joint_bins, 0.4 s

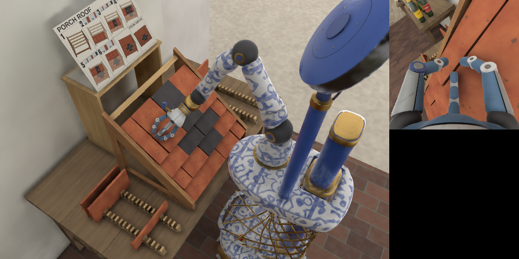R joints 16 32 17 125 97 46 -14, 528 191 1002, 38 79 -48, 43 -62 -66, 29, tips 0 -21 146, 19 11 147, -21 12 147. Torso joints 570. Base. Camera -111 886 2173, 34 -53 -78, -85 -53 -1

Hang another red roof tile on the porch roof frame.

133 116 127 134 119 132 136 71 128 122 128 133 130 128 124 131 128 128 128 128 128
